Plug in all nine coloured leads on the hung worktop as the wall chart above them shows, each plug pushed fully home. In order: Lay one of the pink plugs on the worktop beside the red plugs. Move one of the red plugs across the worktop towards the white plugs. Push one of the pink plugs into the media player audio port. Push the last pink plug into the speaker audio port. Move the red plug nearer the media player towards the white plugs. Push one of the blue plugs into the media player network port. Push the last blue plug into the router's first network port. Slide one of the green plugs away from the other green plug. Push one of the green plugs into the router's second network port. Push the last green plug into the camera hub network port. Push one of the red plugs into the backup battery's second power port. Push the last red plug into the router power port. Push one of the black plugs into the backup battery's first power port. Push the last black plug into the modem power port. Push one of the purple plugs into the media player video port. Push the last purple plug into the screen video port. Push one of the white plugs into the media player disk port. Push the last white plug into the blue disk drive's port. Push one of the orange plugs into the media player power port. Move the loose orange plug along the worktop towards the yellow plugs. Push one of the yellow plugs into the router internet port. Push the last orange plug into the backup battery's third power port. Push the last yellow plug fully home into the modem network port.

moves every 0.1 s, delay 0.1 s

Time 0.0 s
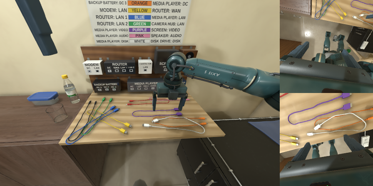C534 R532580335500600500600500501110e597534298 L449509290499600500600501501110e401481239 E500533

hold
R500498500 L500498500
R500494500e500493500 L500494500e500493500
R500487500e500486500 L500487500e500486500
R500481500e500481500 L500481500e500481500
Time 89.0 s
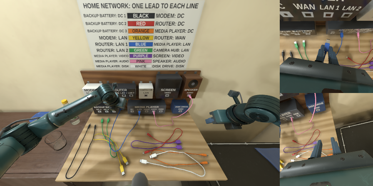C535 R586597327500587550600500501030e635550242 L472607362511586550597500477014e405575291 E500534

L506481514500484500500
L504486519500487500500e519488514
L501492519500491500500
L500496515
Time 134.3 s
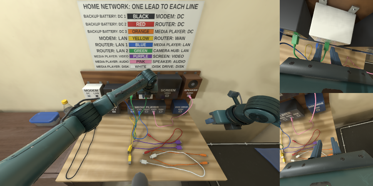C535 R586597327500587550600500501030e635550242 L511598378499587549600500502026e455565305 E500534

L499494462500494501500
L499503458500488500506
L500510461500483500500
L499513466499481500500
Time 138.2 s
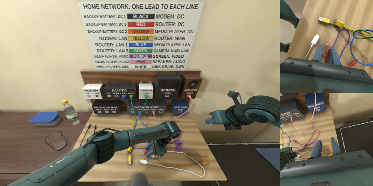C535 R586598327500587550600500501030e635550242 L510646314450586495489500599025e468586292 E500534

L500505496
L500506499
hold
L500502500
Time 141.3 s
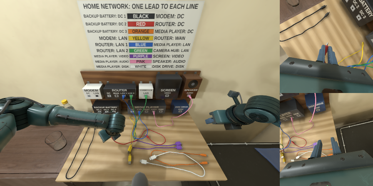C535 R586597327499587550600500501030e635550242 L457624328466586537574500568010e405554298 E500534

L470507529500518500500e472491480
L478508535501518500500e481495485
L484509540501519500500e489496491
L488510542500519500500e495497496
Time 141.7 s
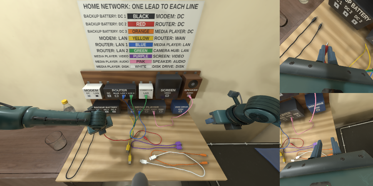C535 R586597327500587550600500501030e635550242 L444627341477586546589500545010e393550289 E500534

L490511544500519500500
L492511545500518499500
L494511543501517499500
L497510538501514500500
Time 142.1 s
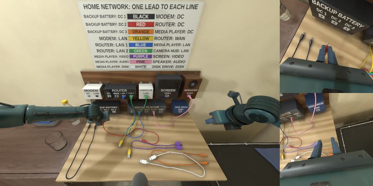C535 R586598327500587550600500501030e635550242 L439632359490586550598500519010e393550289 E500534

L499510530500510500500e513503510
L501509522500506500500e514502511
L501506515500503500500
L501503507500502500500
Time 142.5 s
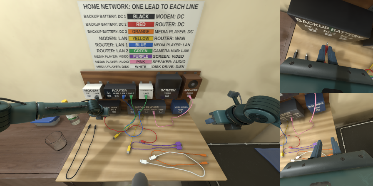C535 R586597327500587550600500501030e635550242 L438636372498586552600500503010e397552293 E500534

hold
L500500500
hold
hold
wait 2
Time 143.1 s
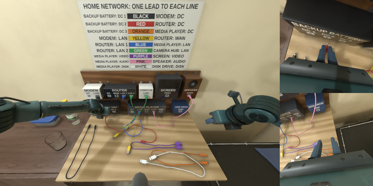C535 R586597327500587550600500501030e635550242 L438636374499586552600500502010e399552294 E500534

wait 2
L500500501
L499501503
L498501504499500500500
L498501505
L499500505499500500500
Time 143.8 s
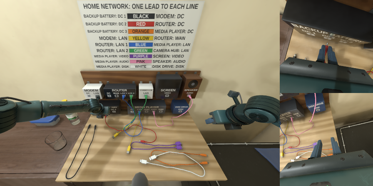C535 R586597327500587550600500501030e635550242 L438637375499586551600500502010e399552294 E500534

L499500505
L499500506499500500500
L499500506
L500500505
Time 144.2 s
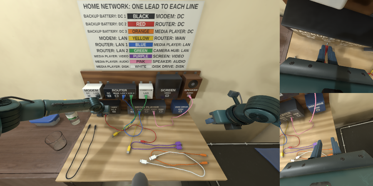C535 R586597327500587550600500501030e635550242 L437637378499587550600500502010e401553295 E500534

L500500505
L500500506
L500499508
L500498509
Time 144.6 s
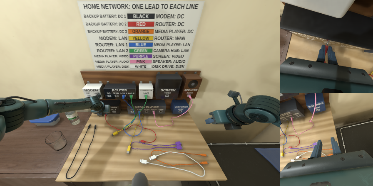C535 R586597327500587550600500501030e635550243 L437637379499587549600500501010e402553296 E500534

L500497511
L500497513
L500497515
L500502502500500500500
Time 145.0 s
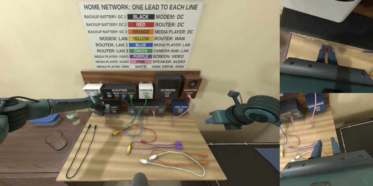C535 R586597327500587550600500501030e635550243 L437638380499588547600501502010e404554298 E500534

hold
hold
hold
hold
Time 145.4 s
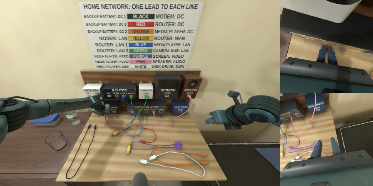C535 R586597327500587550600500501030e635550243 L437638379498588547600501502010e403554297 E500534

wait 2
L500502504501500500500
L500502506503500500500
L500503508504500500500
L500503510504501500500
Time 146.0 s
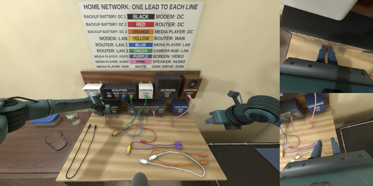C535 R586597327500587550600500501030e635550243 L437638380498587548600501502010e403554297 E500534

L500503512504501500500
L500503513505500500500
L500503514
L500502515504500499500
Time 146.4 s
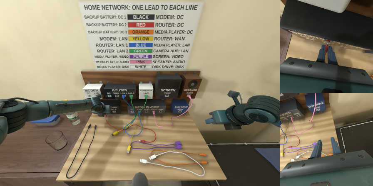C535 R586597327500587550600500501030e635550244 L437638380498586551600501502010e403555297 E500534

hold
hold
L500501514503501500500
hold
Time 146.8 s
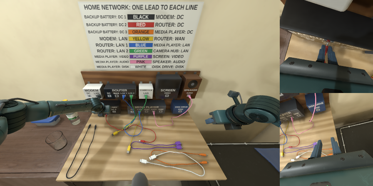C535 R586597327500587550600500501030e635550244 L437638380498586552600501502010e403555297 E500534

hold
L500501515501500500500
L500500517498500500500
L500500518497501499500
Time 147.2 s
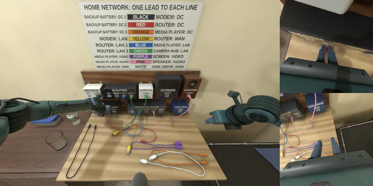C535 R586597327500587550600500501030e635550244 L437638381498587550600501502010e403555298 E500534

L500499519498501499500
L500498519499500500500
L500498519499500500500
L500502502500500500500
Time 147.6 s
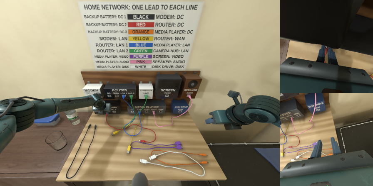C535 R586597327500587550600500501030e635550243 L437639382498591541600501502011e407556299 E500534

hold
hold
hold
hold
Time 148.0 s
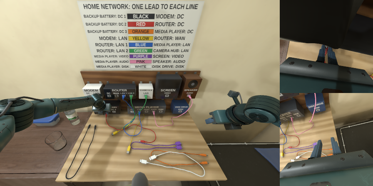C535 R586597327500587550600500501030e635550243 L437639381498591542600501502010e406556299 E500534

hold
L500500500501500499500
L500500496
L500499492501500500500
L500499489
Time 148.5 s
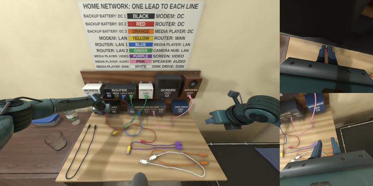C535 R586597327500587550600500501030e635550242 L437639380499591542600500502010e405555297 E500534

L500500490
L500500492
hold
hold
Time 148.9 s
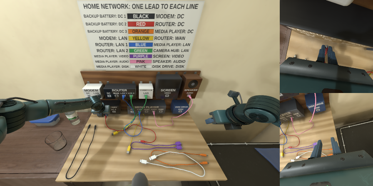C535 R586597327500587550600500501030e635550242 L437639376498590543600501502010e402554296 E500534

L501500500
hold
hold
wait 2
L500499501502500500500
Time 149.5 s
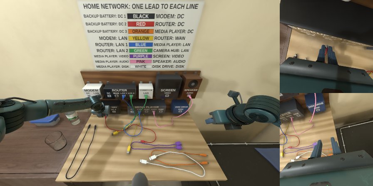C535 R586597327500587550600500501030e635550242 L437639376498590543600501502010e402554296 E500534

L500497502505500500500
L500495503507500500500
L500495505506500500500
L500498506504500500500
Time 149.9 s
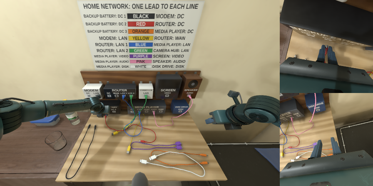C535 R586597327500587550600500501030e635550242 L437637376498588548600501502010e401554295 E500534

L499500506
L500500505
L500500505
L500500505
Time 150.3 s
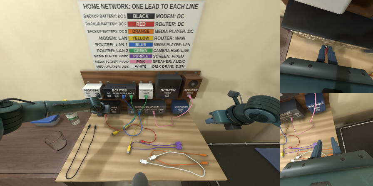C535 R586597327500587550600500501030e635550242 L437637379498586551600500502010e401554295 E500534

L500500506
L501500506
L500500506e505497503
L500500508
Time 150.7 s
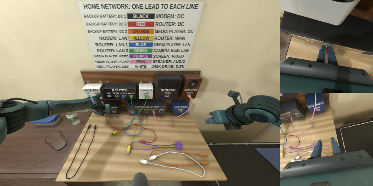C535 R586597327500587550600500501030e635550243 L437637380498586551600501502010e403555296 E500534

L500500510
L500500512
L500500514
L500501502500500500500
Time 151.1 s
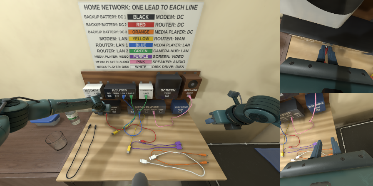C535 R586597327500587550600500501030e635550243 L437637381498587549600501502010e404555298 E500534

L500499501502500500500
hold
hold
hold
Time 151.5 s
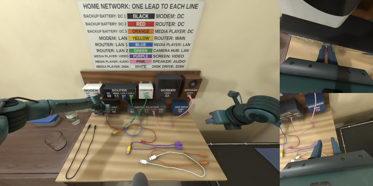C535 R586597327500587550600500501030e635550242 L437637381498587550600501502010e403554296 E500534

hold
L500499502501501500500
L500499503503501500500
L500499504505500500500
L500499505505500500500
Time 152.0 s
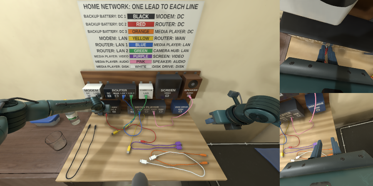C535 R586597327500587550600500501030e635550243 L437637381498585552600501502010e403555296 E500534

L500499506504500500500
L500499507504500500500
L500499507504500500500
hold
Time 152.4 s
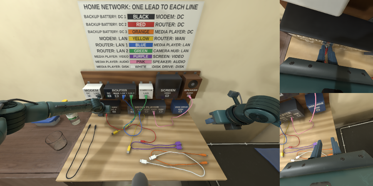C535 R586597327500587550600500501030e635550243 L437638381498583556600501502010e402555296 E500534

L499499508
L499499508502500500500
hold
hold
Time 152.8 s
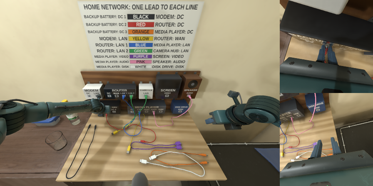C535 R586597327500587550600500501030e635550243 L437638381498583556600501501010e402556296 E500534

hold
L499499509499499500500
L500499510497499500500
L500499511496500500500
L500499511497500500500
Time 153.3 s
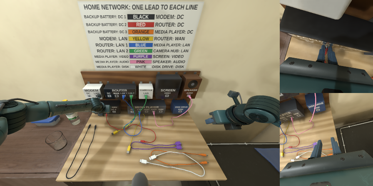C535 R586597327500587550600500501030e635550243 L437638382498585553600501502010e403555297 E500534

L500499512497500500500
L500499513498500499500
L500499513499500499500
hold
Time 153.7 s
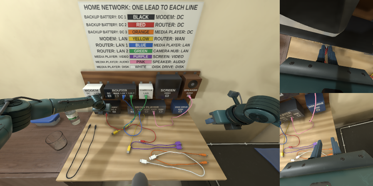C535 R586597327500587550600500501030e635550243 L437637382498589546600501502010e405555299 E500534

L500499513502500500500
hold
hold
L500499508e501495501
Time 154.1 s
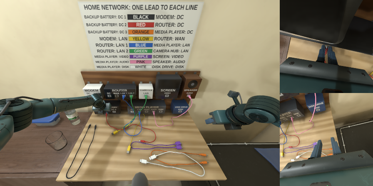C535 R586597327500587550600500501030e635550243 L437637382499590544600501502010e406555299 E500534

L500499502
L500498492
L501498481501499500500
L500501471499498501500
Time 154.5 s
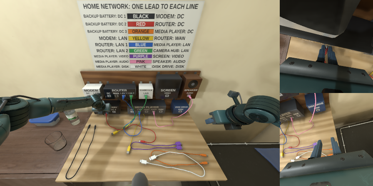C535 R586597327500587550600500501030e635550242 L437637379499589546600500502010e404553297 E500534

L500503468499497501500
L500505467499496500500
L501506468499496500500
L501507470499496500500
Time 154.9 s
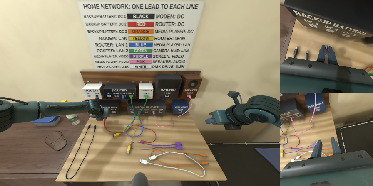C535 R586597327500587550600500501030e635550242 L438638367496589545600501506010e397552292 E500534

L501509475499497500500e493501494
L500512483e497503497
L500513490e500506499
L500513494e501506500
